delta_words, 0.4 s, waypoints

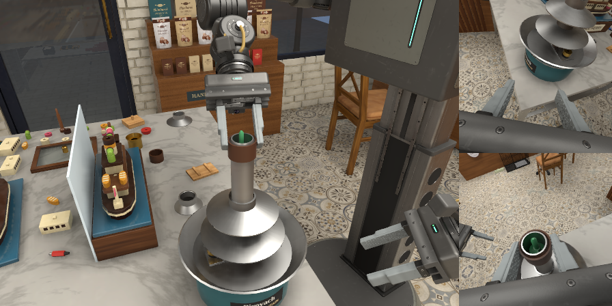R 14 272 477, 6 57 -82, -100 0 -8, 46. L 229 446 376, -80 59 15, 18 0 98, 66. Base. Camera 615, -1 53 85, 100 2 0

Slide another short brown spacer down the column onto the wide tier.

R down 69 tipaway 0 close 4 L right 0 B500500500
